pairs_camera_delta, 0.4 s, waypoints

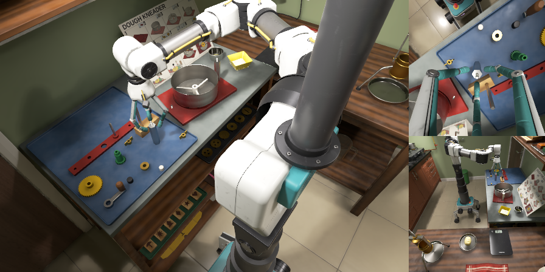R -188 -43 982, 5 63 77, -98 -11 16, 42, tips 0 -28 199, 24 13 200, -23 14 200. Base. Camera 1677, -5 -63 -78

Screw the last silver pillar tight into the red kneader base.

position x=+0 y=+8 z=+9 rotation rx=+0.2 ry=-0.1 rz=+0.1 thumb thumb_x=+0 thumb_y=-1 thumb_z=-1 index index_x=+0 index_y=+0 index_z=+0 middle middle_x=+0 middle_y=+0 middle_z=+0 | base forward=+0 left=+0 turn_left=+0.0
